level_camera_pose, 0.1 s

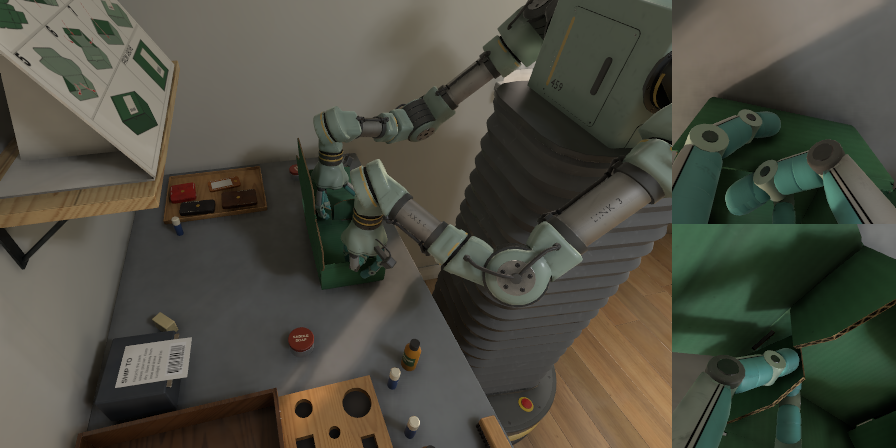R -7 651 765, -3 99 -11, 46 -9 -88, 72, tips 0 4 142, 96 57 127, -11 12 146. L 66 642 546, -5 100 -4, -54 -6 -84, 39, tips 0 -29 100, 10 -6 146, -36 -21 145. Base. Camera 696, 2 67 74, 100 -2 0
R498663441497599489546491412072t500500500i500500500m500500500 L516661387495600496446494416039t500500500i500500500m500500500 B500500500

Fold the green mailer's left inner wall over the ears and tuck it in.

R498664441495599489545493411072t500515488i497499502m514483490 L517662386496600496446494416040t500500504m499495503
